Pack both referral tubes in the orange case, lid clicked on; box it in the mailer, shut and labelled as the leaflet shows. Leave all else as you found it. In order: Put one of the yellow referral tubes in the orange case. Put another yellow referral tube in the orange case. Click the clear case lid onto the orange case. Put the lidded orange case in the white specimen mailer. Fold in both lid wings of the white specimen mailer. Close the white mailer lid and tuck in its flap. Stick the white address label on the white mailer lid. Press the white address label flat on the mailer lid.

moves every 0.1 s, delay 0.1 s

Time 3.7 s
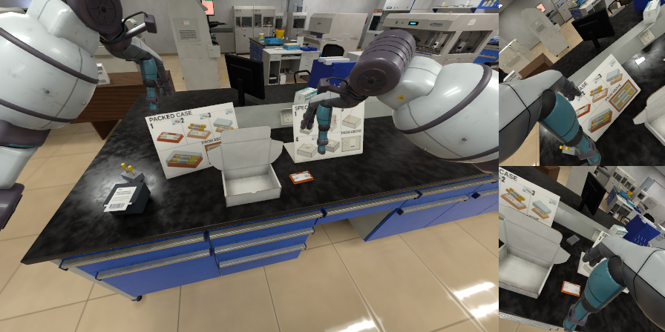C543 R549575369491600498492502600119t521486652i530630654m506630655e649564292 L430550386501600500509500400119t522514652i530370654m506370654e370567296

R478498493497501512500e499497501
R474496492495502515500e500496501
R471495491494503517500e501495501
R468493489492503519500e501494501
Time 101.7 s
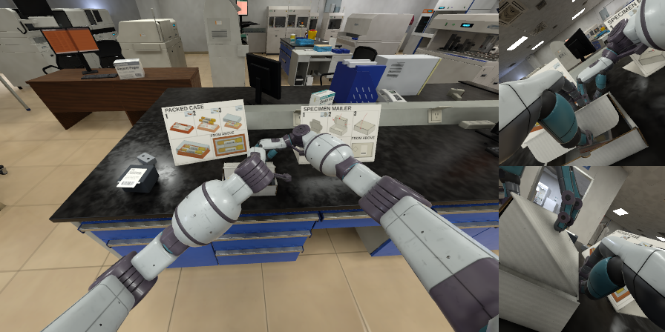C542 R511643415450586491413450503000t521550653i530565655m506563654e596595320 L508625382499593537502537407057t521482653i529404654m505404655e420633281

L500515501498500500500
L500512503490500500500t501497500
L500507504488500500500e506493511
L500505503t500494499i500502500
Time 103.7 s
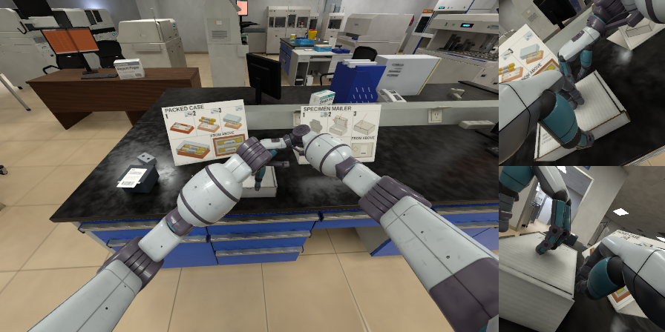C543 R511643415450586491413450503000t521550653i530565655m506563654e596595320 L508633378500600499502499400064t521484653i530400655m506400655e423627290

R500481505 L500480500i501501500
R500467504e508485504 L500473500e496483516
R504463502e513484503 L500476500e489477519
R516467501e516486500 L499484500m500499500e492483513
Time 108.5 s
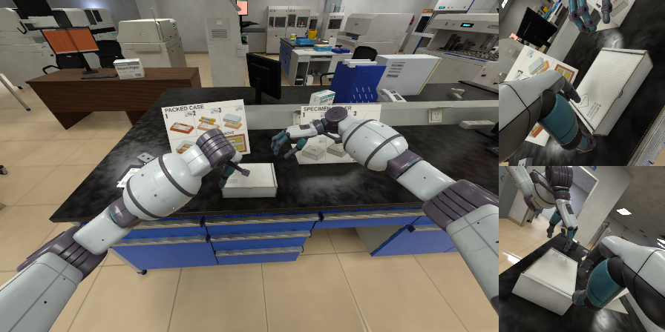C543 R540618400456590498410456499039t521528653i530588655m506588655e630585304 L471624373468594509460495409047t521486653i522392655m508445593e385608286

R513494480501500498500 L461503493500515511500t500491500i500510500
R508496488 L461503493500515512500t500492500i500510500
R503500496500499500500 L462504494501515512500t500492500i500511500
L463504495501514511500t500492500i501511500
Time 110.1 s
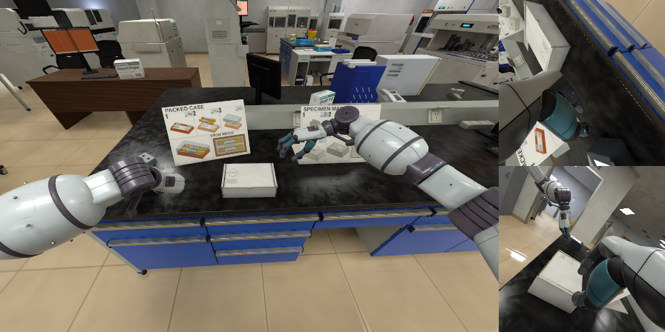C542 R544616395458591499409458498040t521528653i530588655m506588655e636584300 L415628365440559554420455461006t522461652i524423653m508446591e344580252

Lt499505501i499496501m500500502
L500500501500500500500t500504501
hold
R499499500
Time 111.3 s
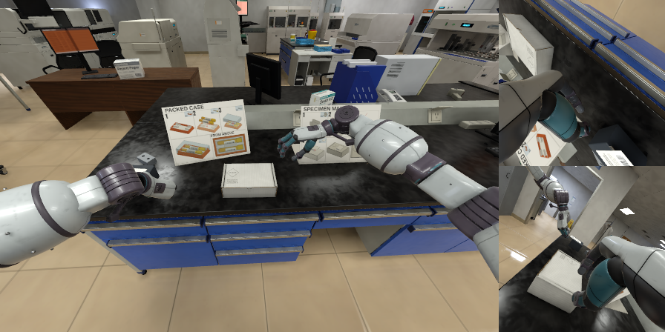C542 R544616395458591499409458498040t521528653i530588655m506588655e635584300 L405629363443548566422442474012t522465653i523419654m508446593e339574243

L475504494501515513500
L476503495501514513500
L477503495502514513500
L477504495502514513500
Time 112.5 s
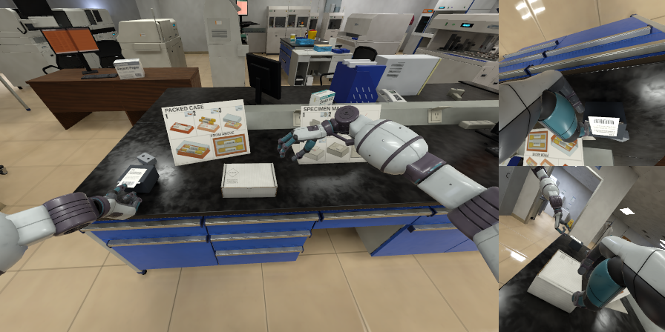C543 R544616395458591499409458498040t521528653i530588655m506588655e635584300 L378631358477516596465407507012t522465653i523419654m508446593e332557220

L484502497502513514500
L486503497502513513500
L487503497502513513500
L486502497502513514500
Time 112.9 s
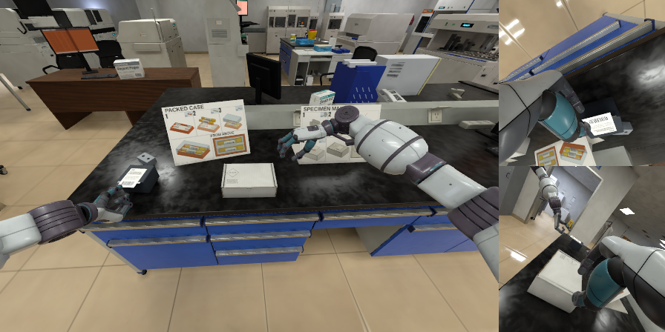C543 R544616395458591499409458498040t521528653i530588655m506588655e635584299 L373632357494510599487401510012t522465653i523419654m508446593e331553215

L487502498502512513500
L493502498501507508500
hold
L500500500
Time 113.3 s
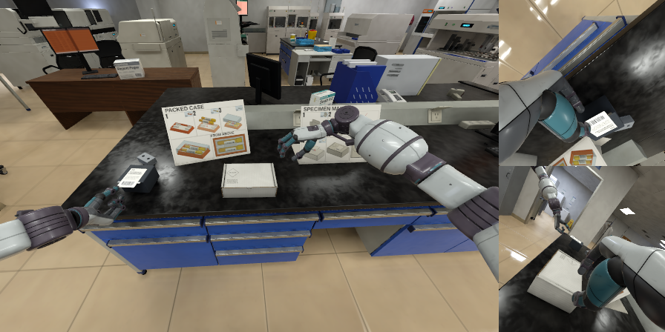C543 R544616395458591499409458498040t521528653i530588655m506588655e635584300 L370633356504509600500400509012t522465653i523419654m508446593e331551213

L500500501500500500500
hold
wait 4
L499499500
hold
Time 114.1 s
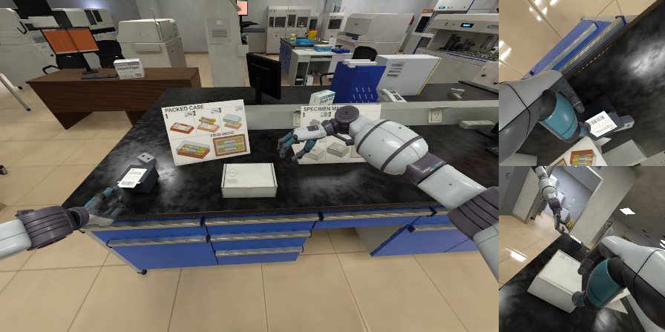C543 R544616395458591499409458498040t521528653i530588655m506588655e635584300 L370633356504509600500400509012t522465653i523419654m508446593e331551213

hold
hold
L499504512
L499507523
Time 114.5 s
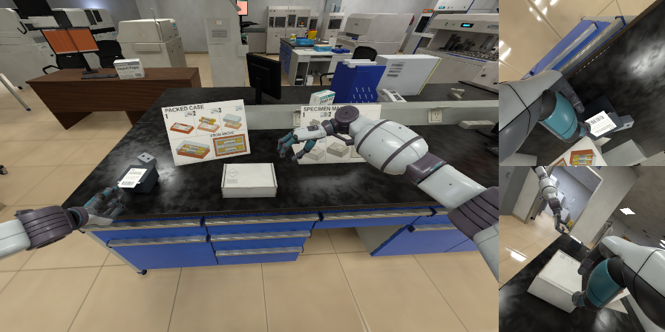C542 R544616395458591499409458498040t521528653i530588655m506588655e635584300 L369633358504509600501400509012t522465653i523419654m508446593e331553215

L500507526
L500505522
L501502518
L501500514
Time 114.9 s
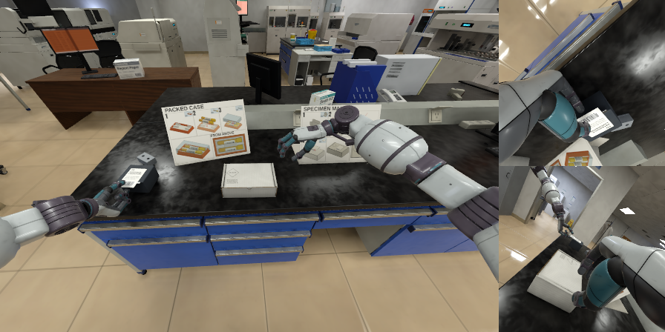C543 R544616395458591499409458498040t521528653i530588655m506588655e635583299 L369635368504509600500400509012t522465653i523419654m508446593e332558222

L500500508
hold
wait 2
Lt500496500i500502500
Lt500495500i501503500
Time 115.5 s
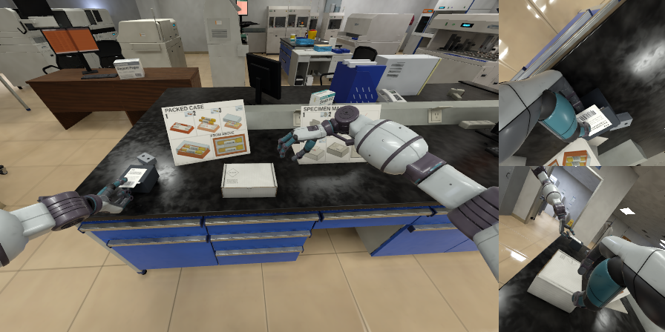C543 R544616395458591499409458498040t521528653i530588655m506588655e635584300 L369635370504509600500400509012t522465653i523419654m508446593e332559224

Lt500495500
Lt499496500i500503500
Lt500496500i500503500
Lt500496500i500503500
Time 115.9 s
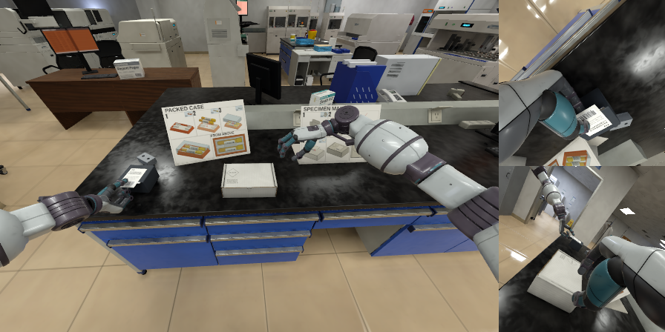C543 R544616395458591499409458498040t521528653i530588655m506588655e635584300 L369635370504509600500400509004t521459653i524423655m508446593e332559224

Lt500496500i500503500
Lt500496500i500503500
Lt500496500i500503500
Lt500496500i501504500
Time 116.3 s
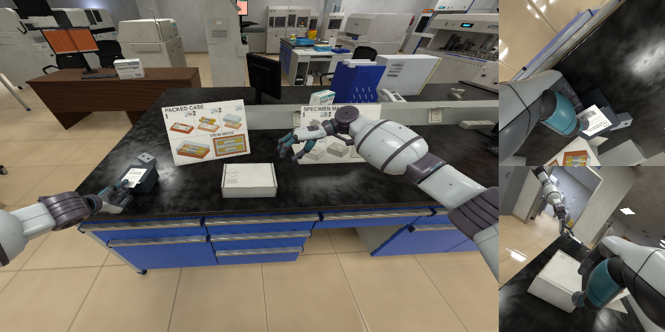C543 R544616395458591499409458498040t521528653i530588655m506588655e635584300 L369635370504509600500400509000t522453653i524427655m508446593e332559224

Lt500496500
Lt499496500i500504500
Lt500497500i500503501
Li500504501
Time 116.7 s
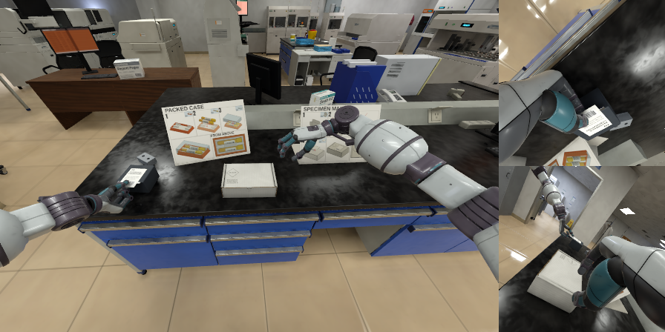C543 R544616395458591499409458498040t521528653i530588655m506588655e635584300 L369635370504509600500400509000t521450654i524431655m508446593e332559223

hold
Lt501493498i501504498m500500499
Lt501488496i502508496m500501496
Lt501486495i502511495
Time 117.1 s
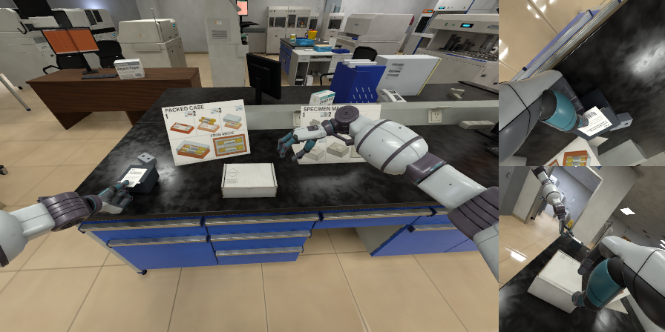C542 R544616395458591499409458498040t521528653i530588655m506588655e635584300 L369635370504509600500400509000t522449654i525432656m508446592e332559224

Lm500500496
Li502513495m501500496
Li502513496m501500496
Lm500500496
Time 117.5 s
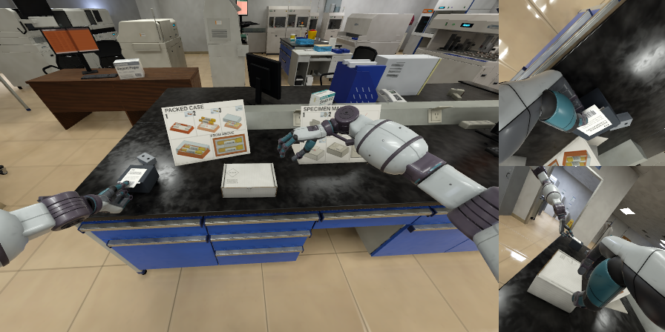C543 R544616395458591499409458498040t521528653i530588655m506588655e635584300 L369635370504509600500400509000t522447653i525432655m509446587e332559224

Lm500500496
L500496499m500500496
L500488498
L500478493i502511496m500499497
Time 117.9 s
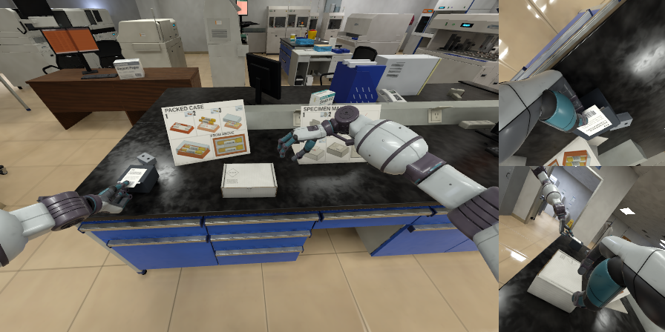C543 R544616395458591499409458498040t521528653i530588655m506588655e635583299 L369633370504509600500400509000t521447653i525432655m509446581e332558223

L500469488
L508467488
L523470491499500499500
L538476497498499498500
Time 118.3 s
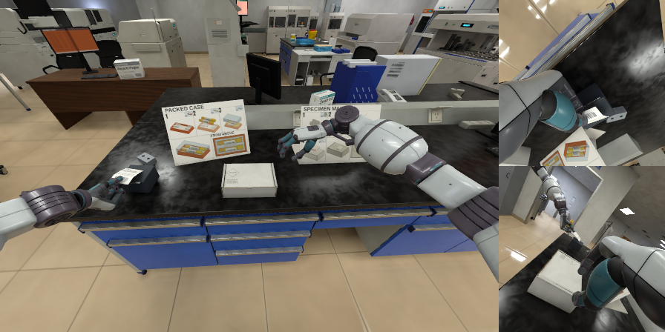C542 R544616395458591499409458498040t521528653i530588655m506588655e635584300 L372622366504509600500400509000t521447653i525432655m509445579e331553218

L547482502497499498500e502505520
L552488505497499498500e504511529
L553488506498499498500
L554490505497499498500
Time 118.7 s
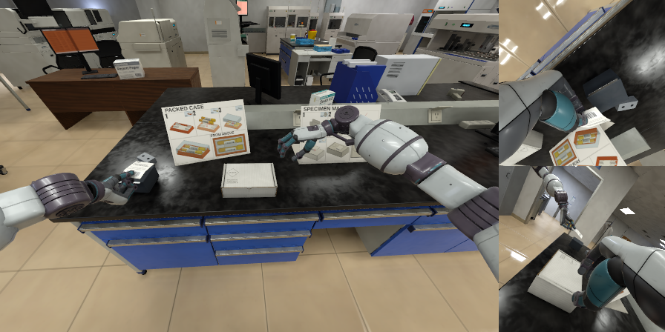C543 R544616395458591499409458498040t521528653i530588655m506588655e635583299 L392614366503513599497401513000t521447653i525432655m509445579e332557228

L554490505497499498500
L554491505497499498500i502512496m500499499
L554493505498499498500
L554494505498499498500
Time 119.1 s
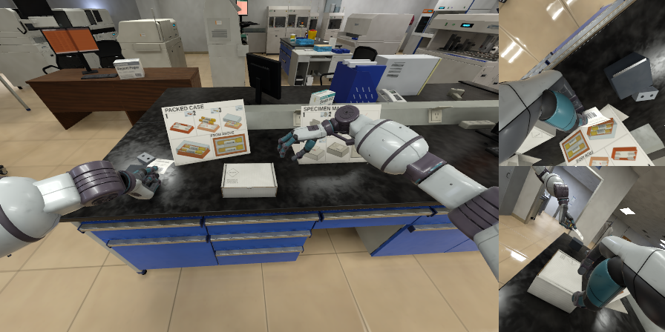C542 R544616395458591499409458498040t521528653i530588655m506588655e635583300 L415610368502517598494402518000t521447653i525432655m509445579e338565246

L554495505497499498500
L554495505497499498500e527516549
L554496505497499498500e529514549
Re502496500 L554498505497498498500e533515548
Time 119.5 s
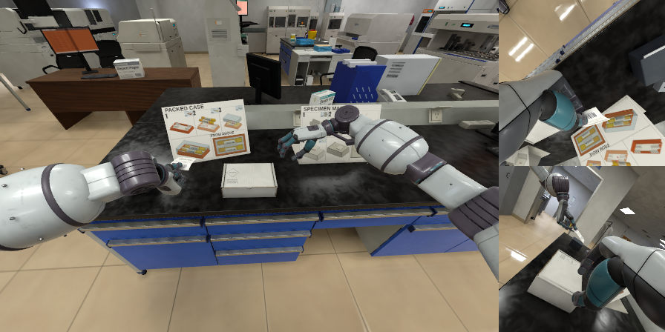C543 R544616395458591499409458498040t521528653i530588655m506588655e635583300 L439609370501521598491403521000t521447653i525432655m509444578e349573267

L554499505497498498500
L554499505497499498500
L554501504497499498500
L554502504498499499500
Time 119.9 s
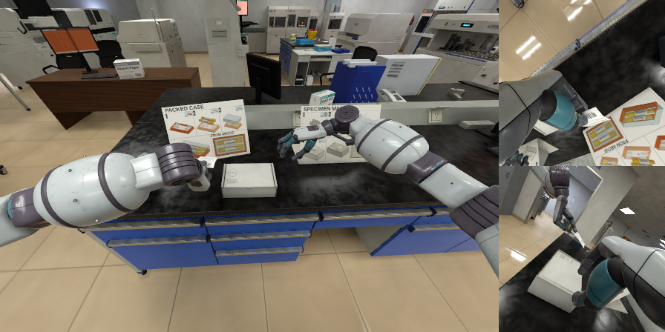C543 R544616395458591499409458498040t521528653i530588655m506588655e636583300 L462609372500526597487404526000t521447653i525432655m509444578e365580286

L554503504497499499500
L554504504497499498500
L554504505497499498500
L553506505497499498500
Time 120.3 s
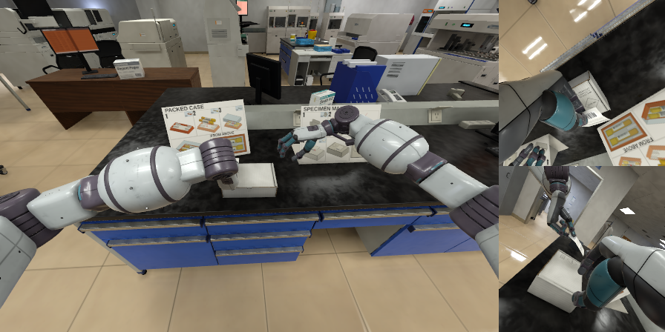C543 R544616395458591499409458498040t521528653i530588655m506588655e636583300 L486610375499530595485406530000t521447653i525432655m509444578e386585302

L553506504497499498500
L541505502498499498500t502489497
L520502501
L503501500500500500500
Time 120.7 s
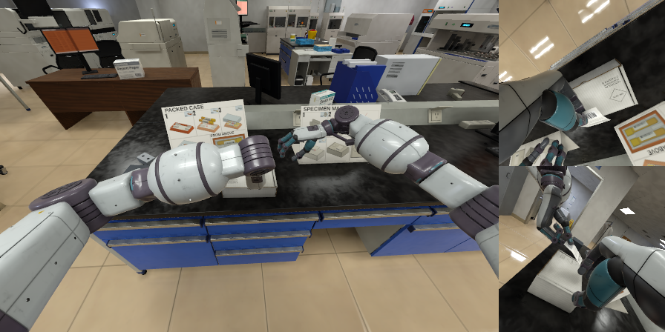C543 R544616395458591499409458498040t521528653i530588655m506588655e635582299 L505613376498534594482407533000t521447653i525432655m509444578e401588310

hold
hold
hold
hold
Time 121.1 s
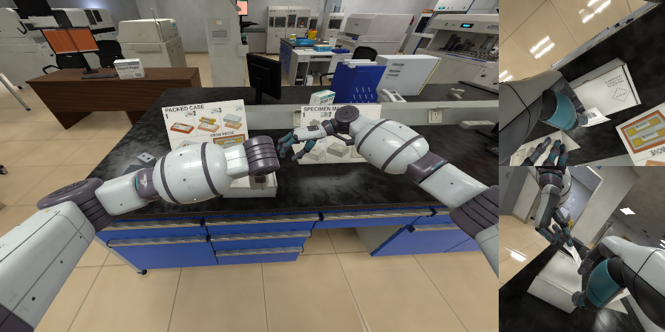C542 R544616395458591499409458498040t521528653i530588655m506588655e636583300 L505613376498534594482407533000t521447653i525432655m509444578e401588310

L501500501
hold
hold
hold
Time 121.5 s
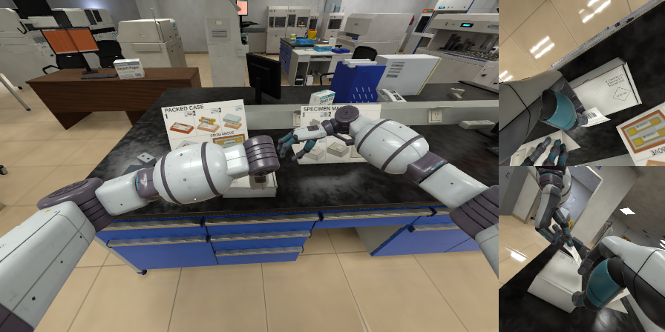C543 R544616395458591499409458498040t521528653i530588655m506588655e636583300 L506613377498534594482407533000t521447653i525432655m509444578e401588310

hold
L500507510493500500500
L499515519486500500500
L499519516486501500500
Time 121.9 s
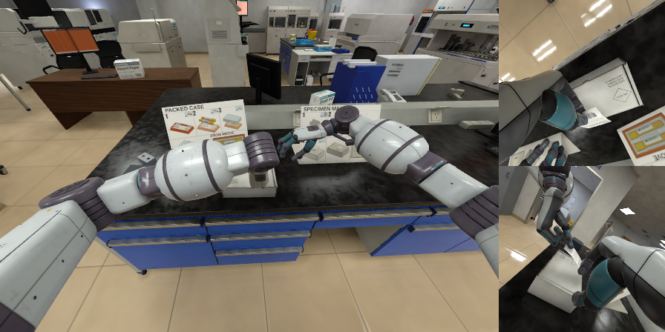C542 R544616395458591499409458498040t521528653i530588655m506588655e636583300 L505616380498543590482411542000t521447653i525432655m509444578e403587311

R499501501500500499500 L499519506488501500500
R492504500500500492500 L500517500488500500500
R485508499500501485500 L500516498488500500500
R481510499500501481500 L499514499486500500500
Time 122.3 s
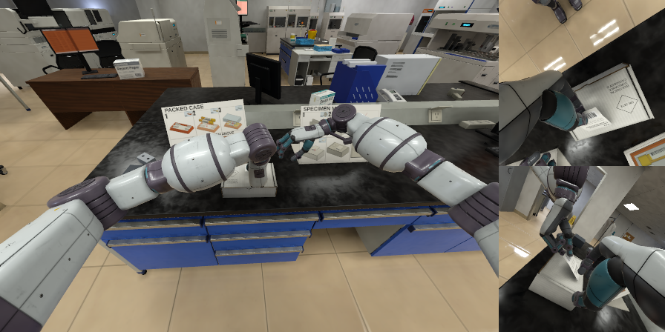C542 R540619395472596499404472498040t521528653i530588655m506588655e634580302 L505626381498561580482422559000t521447653i525432655m509444578e406589312

R481511500501500481500 L498512501484500500500
R481511501501500481500 L500508503483500500500
R480512500500500481500 L501507503483500500500
R476511500500500482500 L500503502489500500500
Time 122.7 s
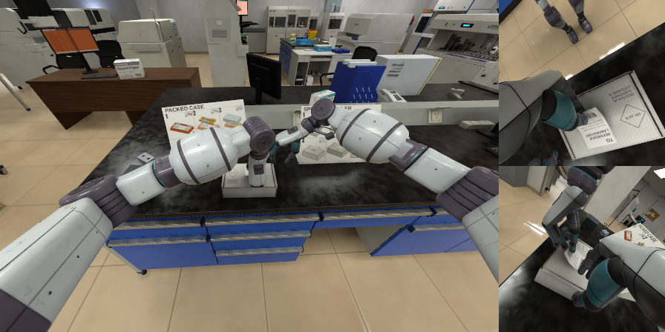C543 R534624395496600499400496498040t521528653i530588655m506588655e627575310 L505629381499577564482437575000t521447653i525432655m509444578e411588314

R471512499501500484500e476489522 L500501501
R467510499501500490500e477494519
R467507499e478500515
R468508499500500499500
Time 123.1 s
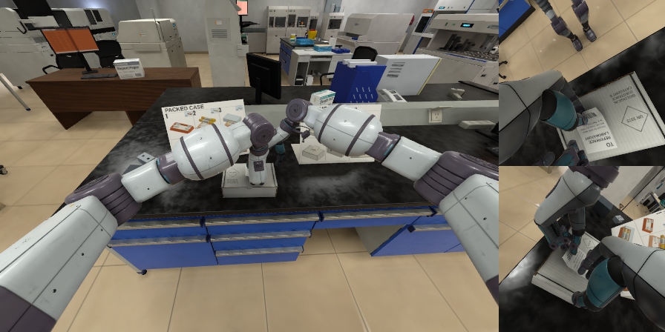C543 R520628395512599500401512498040t521528653i530588655m506588655e617573319 L505630381499579562482439577000t521447653i525432655m509444578e413588314

R470508500 Lt503490496
R479510499
R490510500
R498510500
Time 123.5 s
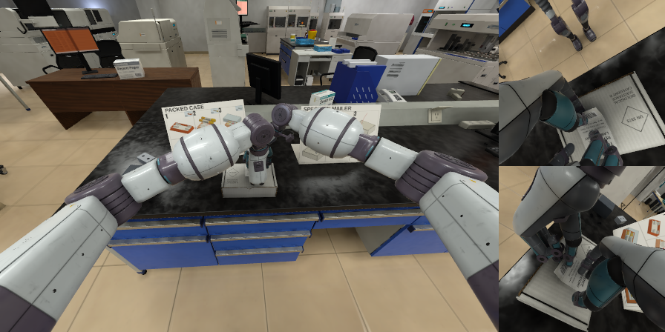C543 R512633395513599500401513498040t521528653i530588655m506588655e611575321 L505630381499579562482439577000t522448653i525432655m509444578e413588314

R500510500
R501509500
hold
hold
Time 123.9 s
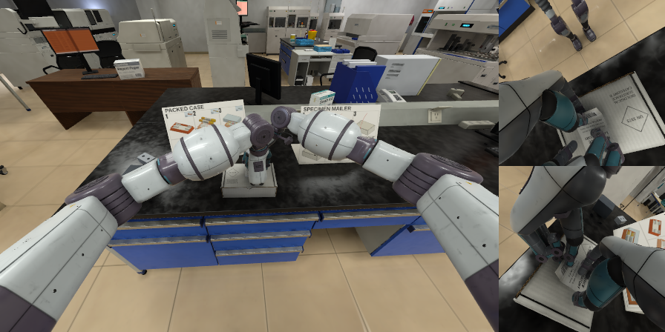C542 R512634395511599500401511498039t521528653i530586654m506588655e611576321 L505630381499579562482439577000t522448653i525432655m509444578e412588315

Lt502492498i501509497
Ri499503501 Lt501497499i501503499
Lt500501500i500499500
Ri499504501
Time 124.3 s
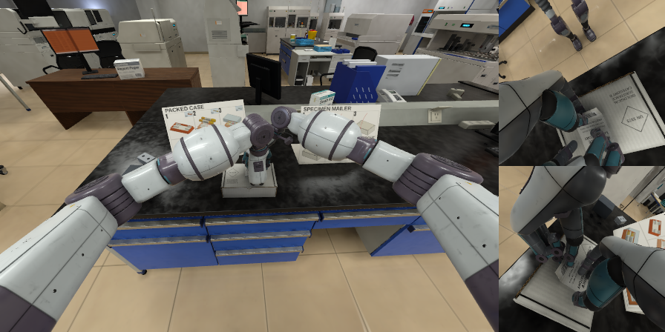C542 R512634395511599500401511498039t521528653i530586654m506588655e611576321 L505630381499579562482439577000t522448653i525430656m509444578e412588315

Lt500501500
Lt500502500i500500499
Ri500505501 Lt500503500i500498499
Lt500508500i499494499m500501504
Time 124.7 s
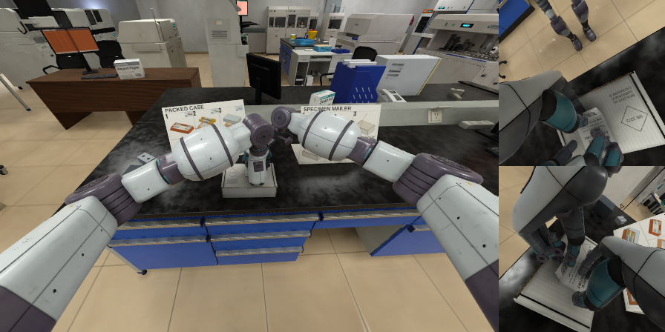C542 R512634395511599500401511498039t521528653i530587654m506588655e611577321 L505630381499579562482439577000t522450653i525428655m509444578e412588314

Lt500510500i499492499m500501507
Rm500500499 Li498493499m500501505
Ri499505501 Lm500500508
hold
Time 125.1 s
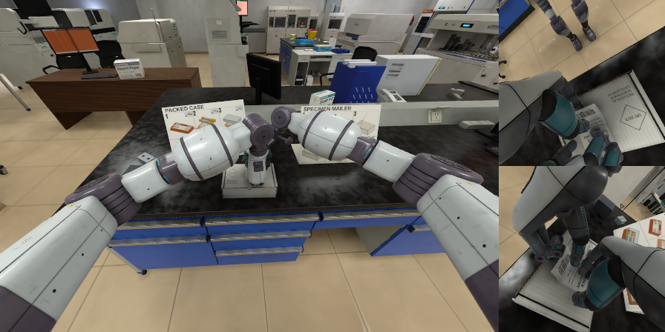C542 R512634395511599500401511498039t521528653i530587654m506588654e611577321 L505630381499578562482439577007t521460653i523420654m509446586e412588314

Lm499500506
Ri500505501m500500501 Li499500500
Ri500506501 Lm500500502
Li500501500
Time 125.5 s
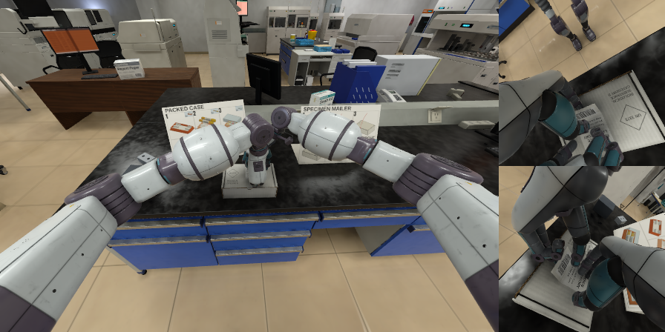C542 R512634395511599500401511498040t521528653i530588654m506588655e611577321 L505630381499578562482439577007t522460653i523420654m508446592e412588315

Li500502500m500500501
hold
Li500502500
hold
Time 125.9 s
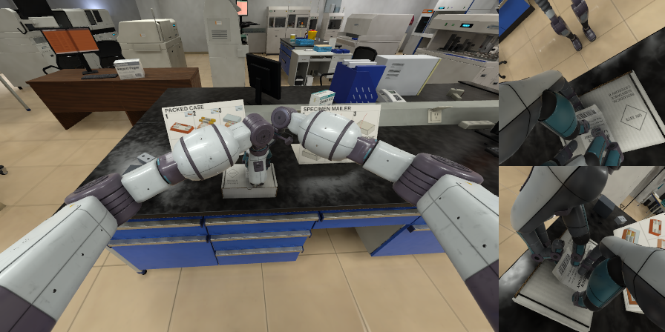C542 R512634395511599500401511498040t521528653i530588654m506588655e611577321 L505630381499578562482439577006t522460653i523422655m508446593e412588315

Rm500500499 Li500501501
hold
Ri500506501
hold
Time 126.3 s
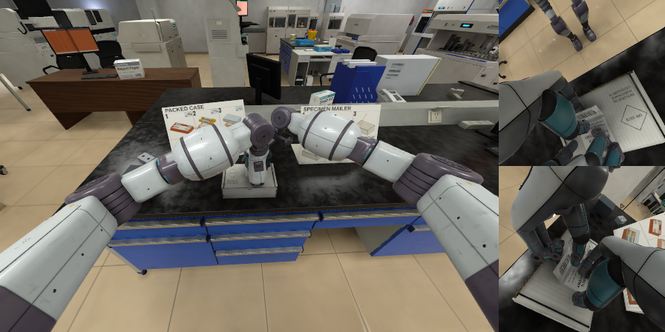C542 R512634395512599500401512498040t521528653i530588654m506588654e611577321 L505630381499579562482439577006t522460653i523423655m508446593e412588315

Rm500500501
hold
Li499500499
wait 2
Rm500501500 L500500495
L500500490
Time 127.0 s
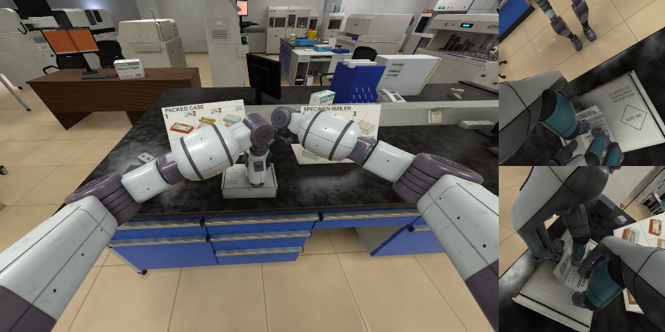C542 R512634395512599500401512498040t521528653i530588655m506588654e611576321 L505630381499578562482439577006t521460653i523422655m508446593e412588314

L500499487
L500498485
Ri499504501 L501497484i500501500
L500497483500499500500
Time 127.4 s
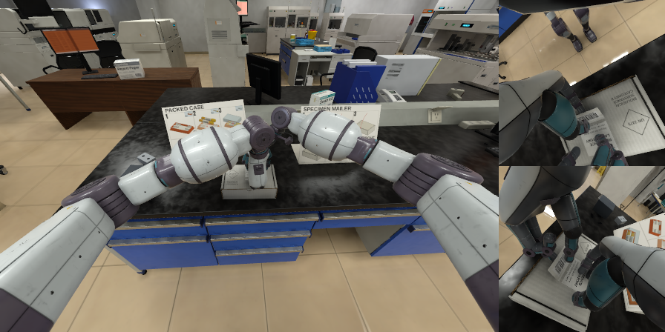C542 R512634395511599500401511498041t521528653i530590655m506589654e611577322 L505629374499578562482439577006t522460653i523423655m508446593e410590313

Ri499503501 L498490478502499500500
L492483474504500500500
Ri499503501 L476479480505500500500
Ri499502501 L459479490505500500500
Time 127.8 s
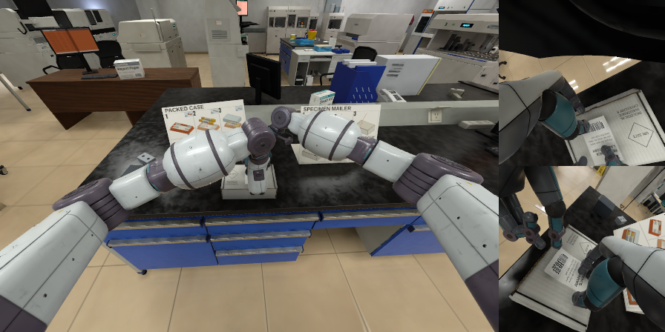C542 R512634395511599500401511498041t521528653i530590655m506589654e610577321 L503624365499575566481435574006t521460653i523423655m508446593e402589310

L451479496504500500500
Ri500502500 L453481498504500500500
Ri500502500 L471489500
L490497501
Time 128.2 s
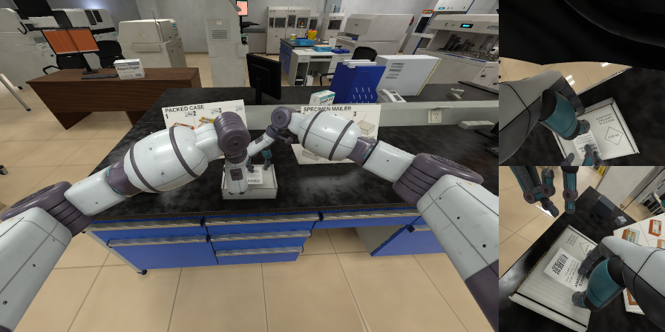C542 R512634395511599500401511498040t521528653i530588655m506589654e611577322 L483614363499570571481430569006t522460653i524423655m508446593e386585303

Ri500503500
hold
hold
hold
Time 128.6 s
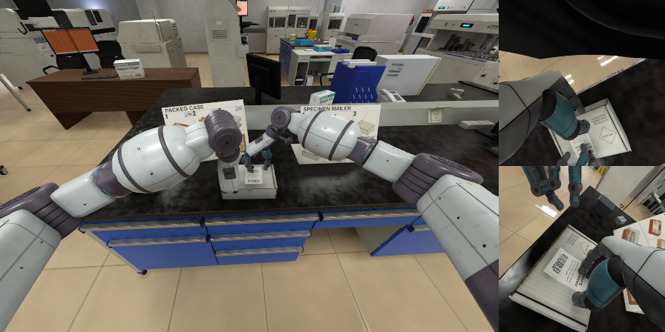C542 R512634395511599500401511498041t521528653i530590655m506589654e610577321 L483614363499571571481430569006t522460653i524423655m508446593e386585302

Ri500501500 L499501501
L499501502
Ri500501501m500499500
Ri500500501
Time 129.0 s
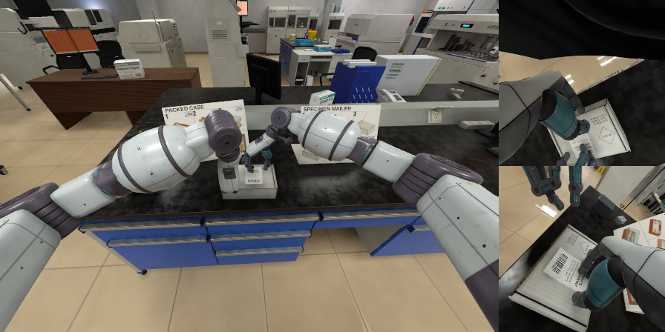C542 R512634395511599500401511498041t521528653i530589654m506589654e611577321 L483615363499571571481430569006t522460653i524423655m508446593e386585302

hold
hold
R502497498i499500500m500501500 Lt500504500i500496500
R502491493 Lt500508500i499493500
R501491478e516494493 Lt500510500i499490500
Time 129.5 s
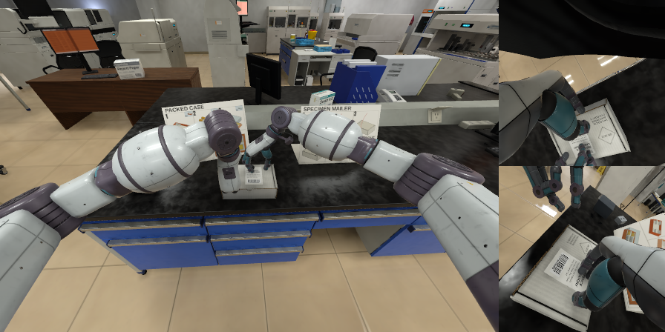C543 R512632393512599500401512498041t521528653i529589655m506588654e612576320 L483615363499571571481430569011t521464653i523420655m508446593e386585302

R501497463i500499500e523497487 Lt500511500i498489500
R501506469 Lt500511500i499489500
R500511486 Lt500511500i499489500
R499510497 Lt500511500i499490500
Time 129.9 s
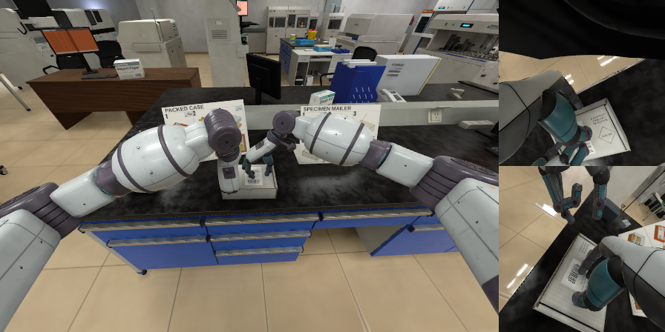C542 R512633382512599501401512498040t521528653i529588655m506589654e618576317 L483614363499571571481430569032t521478653i522406655m508446593e386585303

R499504501 Lt500510500i499491500
R500495501
R498489500i501501500
R489490500
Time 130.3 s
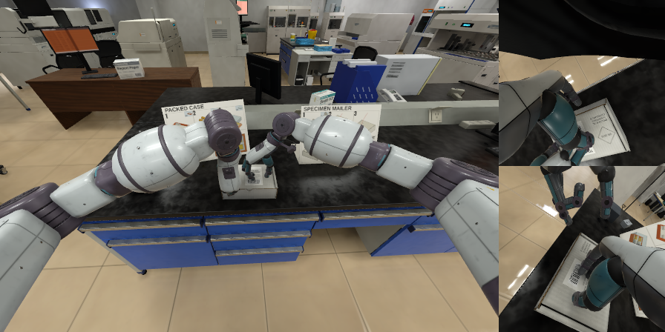C543 R512631382512599500401512498040t521528653i530588655m506589654e618575317 L483614363499571571481430569045t521487653i521397655m508446593e386585302

R481499500
R484508500
R492512500
R499509500i499500500
